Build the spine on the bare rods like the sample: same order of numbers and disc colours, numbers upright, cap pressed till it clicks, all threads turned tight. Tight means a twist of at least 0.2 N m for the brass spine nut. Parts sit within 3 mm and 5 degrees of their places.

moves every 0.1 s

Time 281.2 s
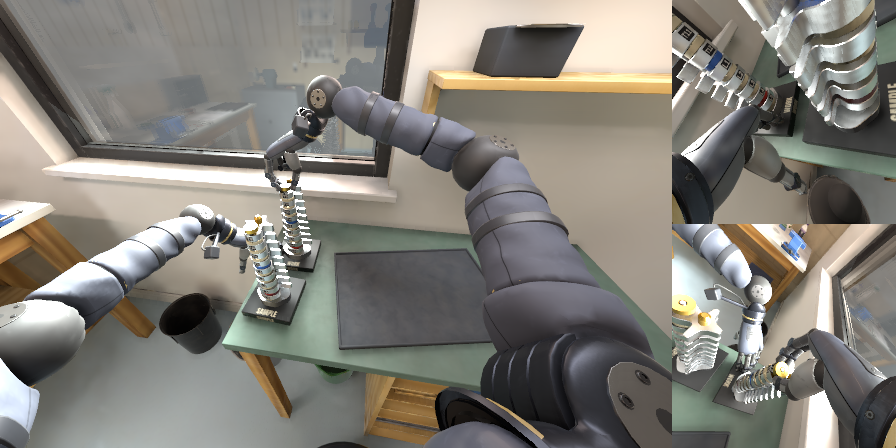C539 R468572371501600500405500530019t515530624i524564625m507565625r490541558l479540552e563542336 L444632360502600502410502457096t515512623i521396625m504393625r488393622l472396602e410570275 E471539

R500500501500534501500t501515495l500501499
Rt501508498i499496499m500496499r500501500 Lm499500502
R500500502500492500500t500501500i500499500m500499500r500499501l500500501
R500500502499472499500t500499500i500501500m500501500r500499501l500499501 Lm499500501
R500501502499460499500t500498500i500503500m500503500
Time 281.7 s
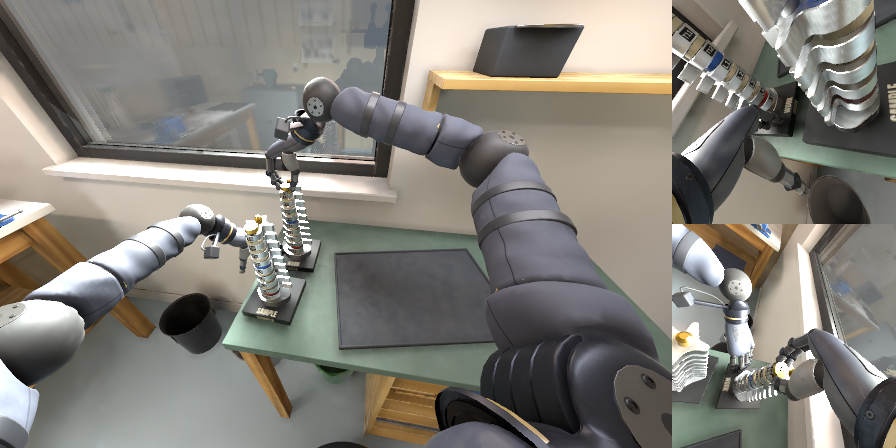C539 R468571371500600501408500539021t515529624i524566625m507566626r491541557l478541552e563541336 L444631360502600502410503457096t515512623i521396625m504394626r488393622l472396602e410570275 E471539

R500501502500454500500t499497500i500503500m500504500
R500501502500450500500
R499502501500452500500t500504500i500495500m500494499r500500509l501499507
R499502501500461500500i500495500m500494499
R500501501500478500500i500495500m500495500 Lm499499500
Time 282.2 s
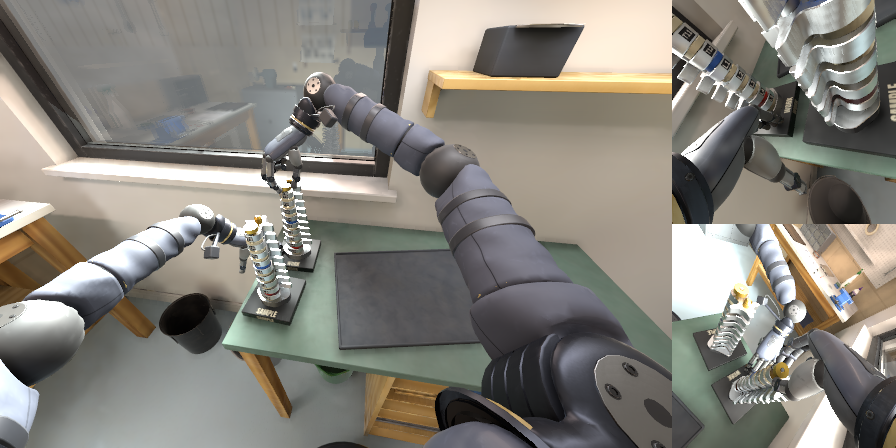C539 R468572371500600500407500464022t515528625i524566625m507566625r491540563l479539557e547547339 L444632360502600502410503457096t515512623i521396625m504394626r488393622l472396602e410570275 E471539

R500501501500503500500t500506498i499499499m500499499r499500501
R501501502500526500500t501512496i499497498m500497498r499500497l500500498
R501501502500542500500t501517495i499496498m499495497
R500500501500549500500i499493498m499493497r500500497l501500497e537492495
R500500501500549500500m499492497r500500497l501501497
